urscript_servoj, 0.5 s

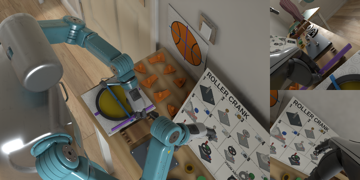R joints 41 28 -9 126 30 -115 26, 476 -264 234, 0 0 -100, 100 0 0, 96, tips 15 -12 123, 21 106 124, 4 106 125. L joints 49 28 -67 110 56 -63 -9, 377 -5 51, 0 -1 -100, -20 98 -1, 0, tips 15 -39 124, 21 -54 125, 4 -54 125. Torso joints 331. Camera 130 -782 1576, 16 49 -86, 93 -37 -4
servoj([0.7167, 0.4904, -0.1606, 2.1973, 0.5322, -2.0109, 0.4464]) # right
rq_move(0) # right
set_thumb([0.015, -0.012, 0.123]) # right
set_index([0.021, 0.106, 0.124]) # right
set_middle([0.004, 0.106, 0.125]) # right
servoj([0.8575, 0.4812, -1.1733, 1.9258, 0.9772, -1.1003, -0.1505]) # left
rq_move(254) # left
set_thumb([0.015, -0.039, 0.124]) # left
set_index([0.021, -0.054, 0.125]) # left
set_middle([0.004, -0.054, 0.125]) # left
set_torso([0.331])

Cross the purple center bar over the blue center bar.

servoj([0.7311, 0.8662, -1.0851, 2.0938, 1.1926, -0.9265, -0.3778]) # left
rq_move(255) # left
set_thumb([0.016, -0.050, 0.120]) # left
set_index([0.020, -0.045, 0.122]) # left
set_middle([0.004, -0.049, 0.123]) # left
